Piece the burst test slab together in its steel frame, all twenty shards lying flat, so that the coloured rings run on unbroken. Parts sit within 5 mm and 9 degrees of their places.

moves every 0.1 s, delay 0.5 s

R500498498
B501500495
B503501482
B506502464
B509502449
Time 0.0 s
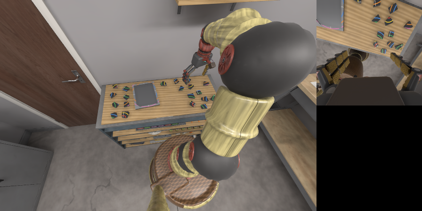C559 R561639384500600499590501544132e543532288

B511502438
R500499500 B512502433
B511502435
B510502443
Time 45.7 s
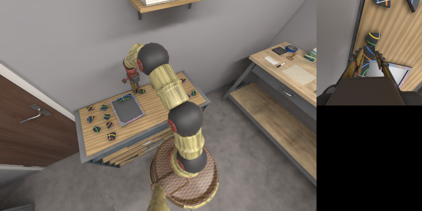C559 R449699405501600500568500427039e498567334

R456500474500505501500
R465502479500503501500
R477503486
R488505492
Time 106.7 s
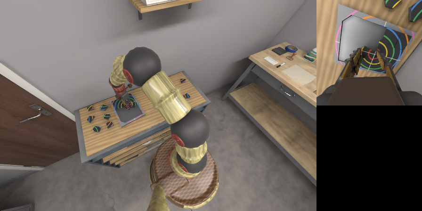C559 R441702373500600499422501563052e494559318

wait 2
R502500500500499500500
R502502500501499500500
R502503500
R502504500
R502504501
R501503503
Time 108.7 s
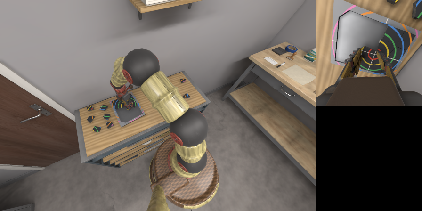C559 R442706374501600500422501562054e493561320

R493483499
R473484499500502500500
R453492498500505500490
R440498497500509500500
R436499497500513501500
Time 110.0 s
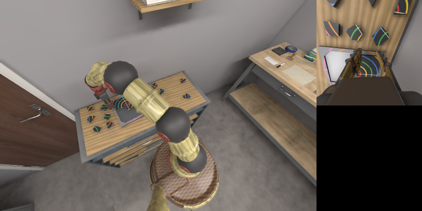C559 R397701372502600499444501583048e470576320

R473505498
R487506499
R496503499
R500499500500500501500
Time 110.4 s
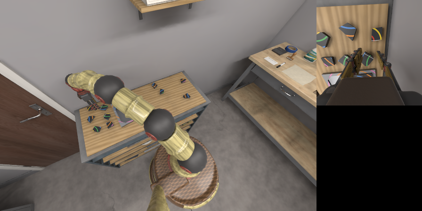C559 R374701371502600499460502591048e456595320

hold
hold
R502499499
hold
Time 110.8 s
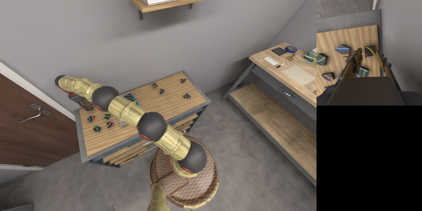C559 R363705371501600500463501593048e451604320

hold
R503498498
hold
hold
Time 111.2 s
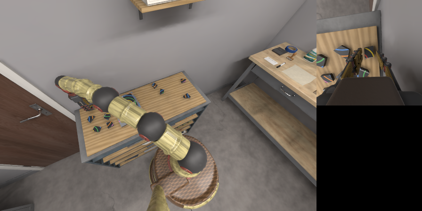C559 R362704371501600499463501593048e451605321

hold
R502502500
R502506501
R503508500
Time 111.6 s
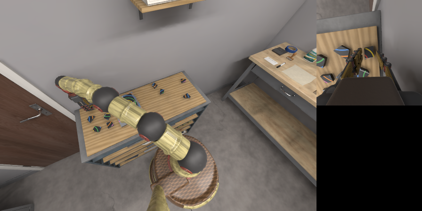C559 R363705371501600499463501593048e451604320

R502506499500500501482
R502503499
R502500499
hold
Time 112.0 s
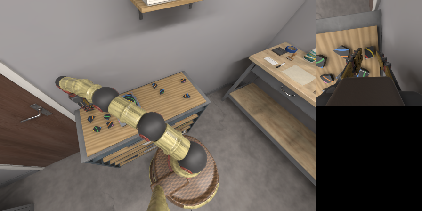C559 R363707371501600499463501593048e450605321

hold
hold
hold
R502498500500500500493
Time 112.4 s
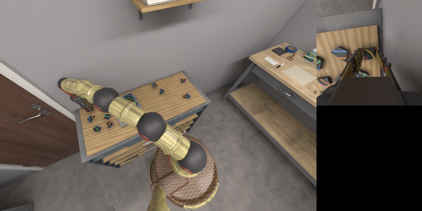C559 R363709371500600499463501593044e451606321

R502498500500500500504
hold
hold
hold
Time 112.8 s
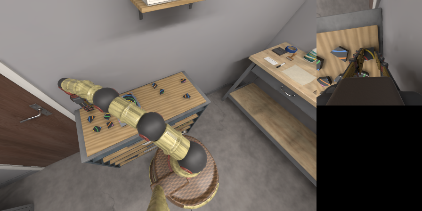C559 R363709371500600499463501593036e451606321

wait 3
R502489499
R505479498500499500500
R520472498500494500500
R539475497500486500500
R550482497500476500500
R552491497500468499500
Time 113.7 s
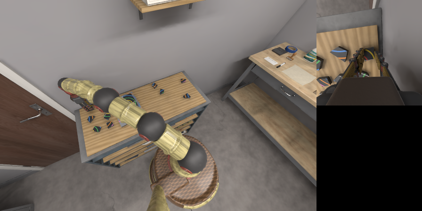C559 R363708371500600499463501593036e451606321

R550498497499463499500
R549500497499462499500
R549499497500462499500
R550497497500462499500
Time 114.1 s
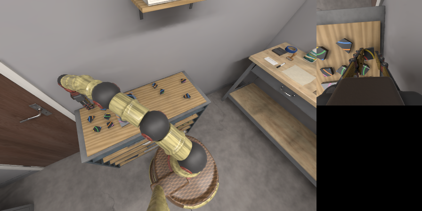C559 R376699371499600500446500584036e460588319

R550497497500462499500
R551498497500463499500
R551499497500463499500
R550498497499464500500
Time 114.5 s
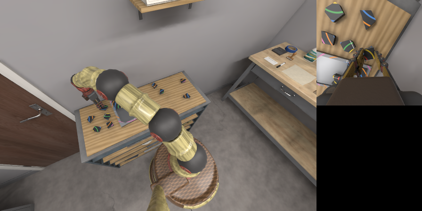C559 R396699369500600499410500544036e471575318

R548500497499472499500
R543502497500481499500
R530505497500490499500
R517505499
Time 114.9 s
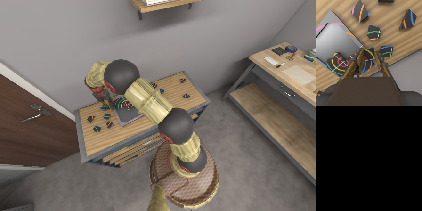C559 R414699368500600499400500497036e482565316

R507503500
hold
hold
hold
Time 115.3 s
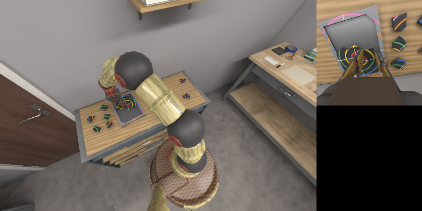C559 R432700367501600499408500462036e490560315

hold
hold
hold
hold
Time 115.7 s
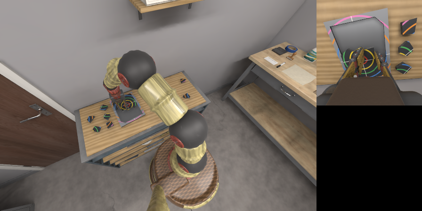C559 R435702367501600498408501461036e490560316

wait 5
R501500500501499501500
R501502500
R501504500
R501504500
R502504501
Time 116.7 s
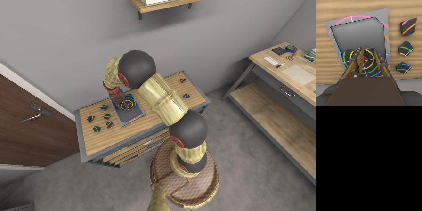C559 R435702367501600498408501461036e490560316

R503503502
R503502501
R502501500
hold
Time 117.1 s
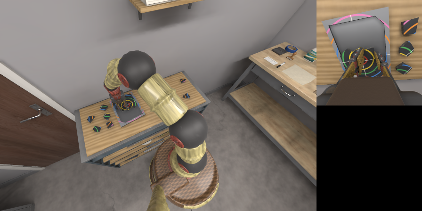C559 R434704368501600499408500460036e490561316

R501499500500500500510
R501499500500500500506
hold
hold
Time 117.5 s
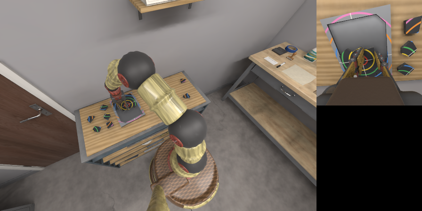C559 R435706368501600499408500460036e489562317

hold
hold
hold
hold
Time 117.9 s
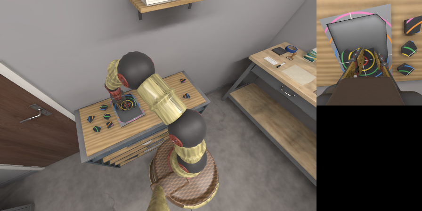C559 R435706368501600499408500460040e489562317

R500490499
R494483500500501500500
R477484502500509501500
R460492504500518500526
R449497505500528500500
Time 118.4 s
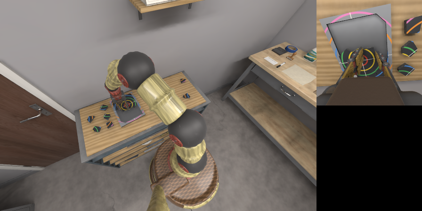C559 R435706368501600499408500460042e489562317

R447499506500535500500
R449498505500538501500
R451498505500537501500
R455500504501531501500
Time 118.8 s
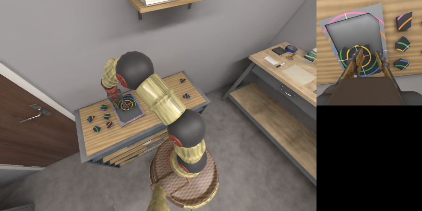C559 R425701369500600499404500472042e485563317

R460503503501524501500
R473506502500514501500
R486506501500506501500
R496504501
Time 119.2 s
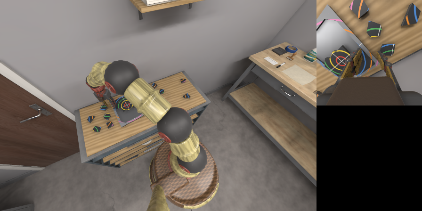C559 R404701372501600499403501524059e474573319

hold
hold
hold
R501503499500499501500
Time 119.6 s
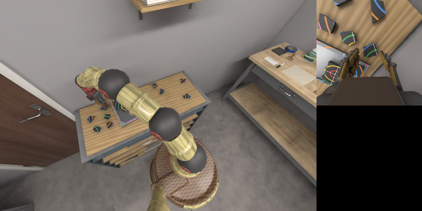C559 R391704373501600499411502546068e467582321

R501508499
R502509500
R502506500500500500482
R502502499
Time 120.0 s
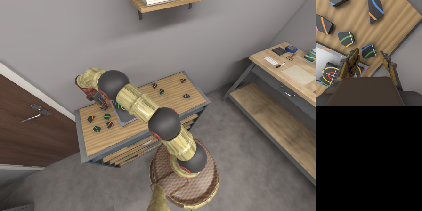C559 R390705373501600499411501546068e466582321

R502500499
hold
hold
hold
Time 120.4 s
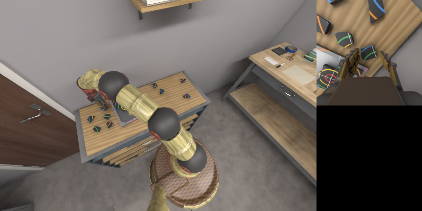C559 R391709373500600499411501546068e465584322

hold
hold
R501490499500500500493
R504481499500501500504
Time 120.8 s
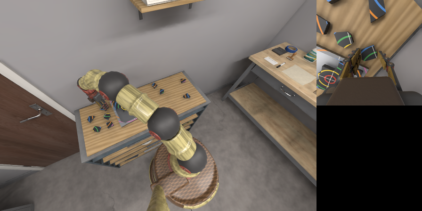C559 R391709373500600499411501546056e465584322

R515474495501509500500
R530476491500518500500
R539483488500527500500
R543491488499533500500
R543498487499536499500
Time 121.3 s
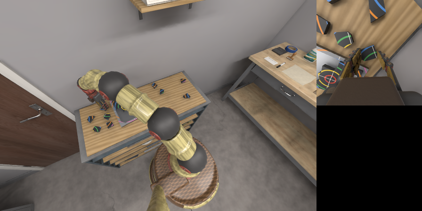C559 R391707373500600499411501546055e466582321

R542499488500536499500
R541500488500531499500
R538502489499524500500
R527504492499514500500
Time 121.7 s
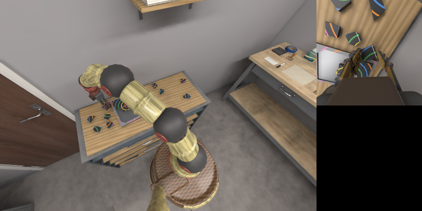C559 R402699369499600500429500570055e476570317

R515505496500506499500
R506503498
hold
hold
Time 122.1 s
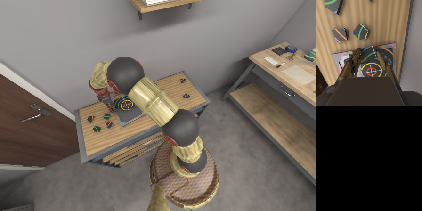C559 R419700364500600500469500595055e485562314

hold
hold
hold
hold
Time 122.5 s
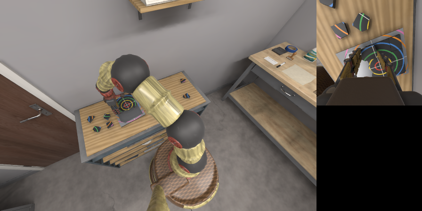C559 R425702363500600500478500598055e486562313

hold
hold
hold
hold
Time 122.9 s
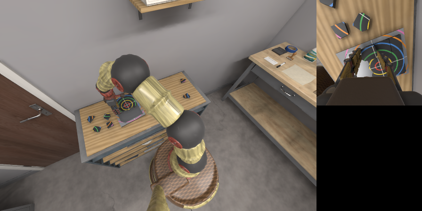C559 R425702363500600500478500598055e486561313

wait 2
R502500500500500501500
R503502500
R503503500
R502503500
R502503501
R502503502
R502502502
